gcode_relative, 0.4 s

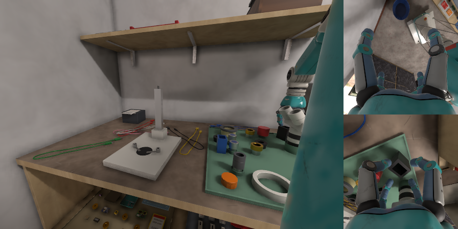R 100 -841 86, 0 -1 -100, -76 65 -1, 56, tips 0 -35 123, 35 0 123, 0 34 123, -35 0 123. L 373 303 397, -5 0 -100, 28 -96 -2, 126, tips 0 73 123, 73 0 123, 0 -73 123, -73 0 123. Base. Head -49 14. Camera 138 -70 268, 64 -73 -25, -75 -66 0

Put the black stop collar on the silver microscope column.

T1 G91 G1 X1.6 Y0.9 Z-10.7
